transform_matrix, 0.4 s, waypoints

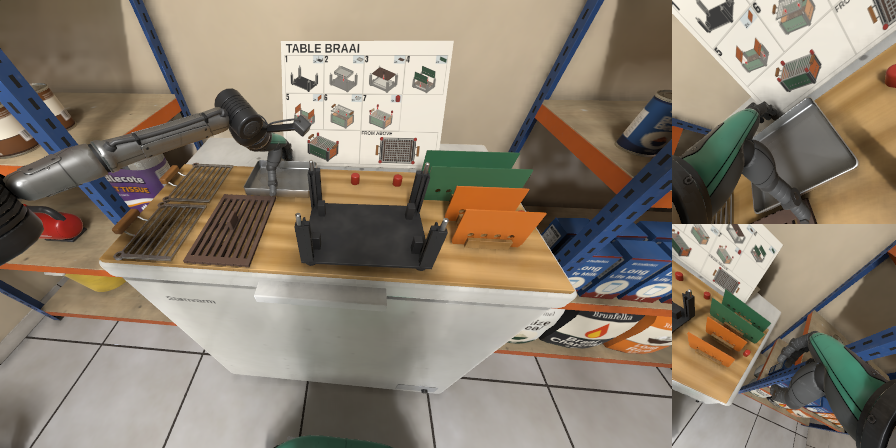R 462 -377 265, 0 0 -100, 100 0 0, 36, tips 15 21 124, 24 72 125, 6 73 125, -10 41 66, -21 39 60. L 677 199 30, -1 0 -100, -100 -1 1, 96, tips 15 32 110, 21 -125 111, 4 -125 112, -13 -127 108, -30 -122 87. Base. Head 5 36. Camera 163 8 401, 69 8 -72, 9 -100 -2
right matrix: -0.001 1.000 0.000 0.462 1.000 0.001 0.000 -0.377 0.000 0.000 -1.000 0.265; gripper: 0.036; thumb: 0.015 0.021 0.124; index: 0.024 0.072 0.125; middle: 0.006 0.073 0.125; ring: -0.010 0.041 0.066; little: -0.021 0.039 0.060
left matrix: 0.009 -1.000 -0.007 0.677 -1.000 -0.009 0.002 0.199 -0.002 0.007 -1.000 0.030; gripper: 0.096; thumb: 0.015 0.032 0.110; index: 0.021 -0.125 0.111; middle: 0.004 -0.125 0.112; ring: -0.013 -0.127 0.108; little: -0.030 -0.122 0.087
base: 0.000 0.000 0.000
head: 0.094 0.625

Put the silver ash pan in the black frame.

right index: 0.023 0.072 0.125
left matrix: 0.008 -1.000 -0.007 0.676 -1.000 -0.008 0.002 0.198 -0.002 0.007 -1.000 0.029; thumb: 0.015 0.027 0.114; index: 0.021 -0.118 0.117; middle: 0.004 -0.118 0.118; ring: -0.013 -0.119 0.114; little: -0.029 -0.117 0.092
